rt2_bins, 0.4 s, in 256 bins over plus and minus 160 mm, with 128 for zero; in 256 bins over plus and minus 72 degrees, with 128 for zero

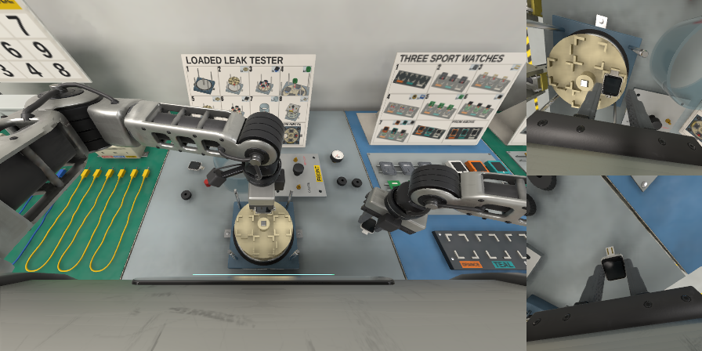R 254 -294 51, 0 0 -100, -55 -84 0, 33. L 289 3 128, -1 1 -100, 100 0 -1, 40. Base. Head 0 58. Camera 109 -1 527, 53 0 -85, 0 -100 0

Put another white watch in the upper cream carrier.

0 150 191 199 128 128 141 255 169 181 158 128 128 123 121 128 128 128 128 128
